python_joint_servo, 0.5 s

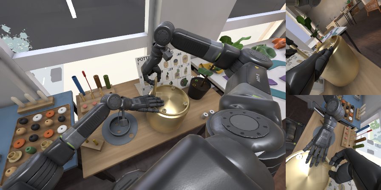R joints 68 75 -57 109 93 -90 -25, 372 -378 273, -23 -35 -91, 49 77 -42, 12, tips 14 35 124, 25 62 125, 6 61 125, -10 41 58, -21 41 52. L joints 55 -10 -76 67 86 -50 -49, 324 -285 125, -8 -29 -95, 29 91 -30, 30, tips 55 -104 74, 27 -144 96, 4 -154 101, -18 -145 97, -40 -122 85. Torso joints 310. Base. Head -38 48. Camera 67 -51 678, 51 -41 -76, -62 -79 2
right.servo_j([1.180, 1.312, -1.002, 1.898, 1.619, -1.565, -0.441])
right.gripper.move(0.012)
right.move_thumb(0.014, 0.035, 0.124)
right.move_index(0.025, 0.062, 0.125)
right.move_middle(0.006, 0.061, 0.125)
right.move_ring(-0.010, 0.041, 0.058)
right.move_little(-0.021, 0.041, 0.052)
left.servo_j([0.951, -0.175, -1.333, 1.178, 1.504, -0.867, -0.862])
left.gripper.move(0.030)
left.move_thumb(0.055, -0.104, 0.074)
left.move_index(0.027, -0.144, 0.096)
left.move_middle(0.004, -0.154, 0.101)
left.move_ring(-0.018, -0.145, 0.097)
left.move_little(-0.040, -0.122, 0.085)
torso.move(0.310)
base.move(0.000, 0.000, 0.000)
head.move(-0.663, 0.837)

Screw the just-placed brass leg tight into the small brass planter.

right.servo_j([1.174, 1.363, -1.019, 1.990, 1.412, -1.571, 0.693])
right.gripper.move(0.000)
right.move_thumb(0.019, 0.058, 0.114)
right.move_index(0.022, 0.048, 0.120)
right.move_middle(0.006, 0.050, 0.119)
right.move_ring(-0.011, 0.043, 0.056)
right.move_little(-0.021, 0.041, 0.051)
left.servo_j([0.966, -0.196, -1.362, 1.141, 1.478, -0.888, -0.824])
left.gripper.move(0.015)
left.move_thumb(0.047, -0.106, 0.075)
left.move_index(0.027, -0.144, 0.097)
left.move_middle(0.008, -0.133, 0.120)
left.move_little(-0.039, -0.121, 0.087)
torso.move(0.312)
